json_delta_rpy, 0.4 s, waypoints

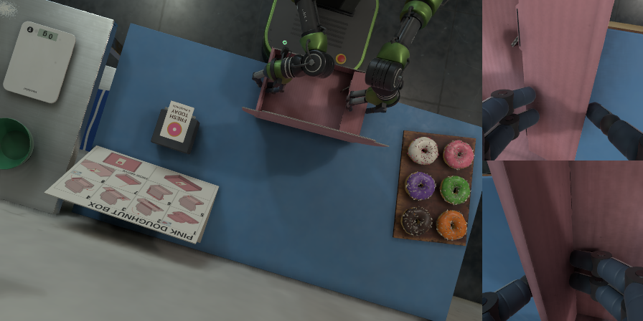R 494 -163 24, 25 -26 -93, -3 96 -28, 10, tips 0 -14 142, 12 14 144, -12 12 143. L 485 142 65, 22 -23 -95, -3 97 -24, 45, tips 0 31 146, 12 -34 146, -12 -29 146. Base. Camera 793 -156 1377, -3 -1 -100, -28 96 0

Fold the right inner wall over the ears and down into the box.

{"right": {"position": {"x": -0.6, "y": -0.4, "z": -1.3}, "rotation": {"roll": 9.5, "pitch": 0.1, "yaw": -0.1}, "grip": 0.00, "thumb": {"thumb_x": 0.0, "thumb_y": 21.6, "thumb_z": -10.3}, "index": {"index_x": 0.0, "index_y": -14.6, "index_z": -5.8}, "middle": {"middle_x": 0.0, "middle_y": -14.1, "middle_z": -5.4}}, "left": {"position": {"x": -1.2, "y": 0.7, "z": -6.5}, "rotation": {"roll": 0.8, "pitch": 0.1, "yaw": 0.1}, "grip": 0.24, "thumb": {"thumb_x": 0.0, "thumb_y": -2.1, "thumb_z": -0.7}, "index": {"index_x": 0.0, "index_y": 4.4, "index_z": 0.9}, "middle": {"middle_x": 0.0, "middle_y": 0.2, "middle_z": 0.0}}, "base": {"forward": -0.1, "left": 0.1, "turn_left": 0.0}}
